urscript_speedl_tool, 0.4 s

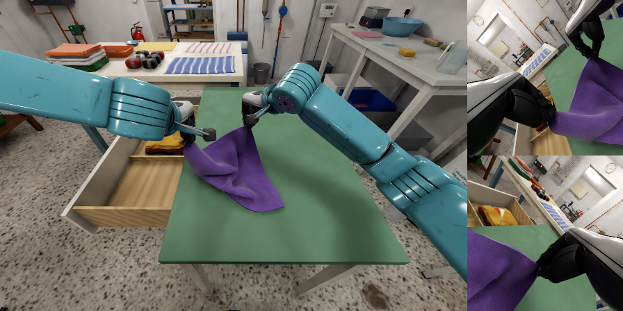R 46 321 447, -8 98 20, -39 -21 90, 0, tips 15 39 124, 21 52 126, 5 50 125. L -110 292 348, -1 97 23, 3 23 -97, 0, tips 15 -40 124, 21 -46 124, 6 -50 125. Base. Head 0 46. Camera 1296, 0 72 70, 100 0 0

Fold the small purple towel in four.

speedl(in_tool([-0.047, -0.022, -0.099, -0.09, -0.02, 0.17]), a=5) # right
rq_move(255) # right
set_thumb([0.000, 0.000, 0.000]) # right
set_index([0.000, 0.000, 0.000]) # right
set_middle([0.000, 0.000, 0.000]) # right
speedl(in_tool([0.011, -0.044, -0.058, 0.05, 0.02, 0.09]), a=5) # left
rq_move(255) # left
set_thumb([0.000, 0.000, 0.000]) # left
set_index([0.000, 0.000, 0.000]) # left
set_middle([0.000, 0.000, 0.000]) # left
set_base([0.000, 0.000, 0.000])
set_head([0.00, 0.00])
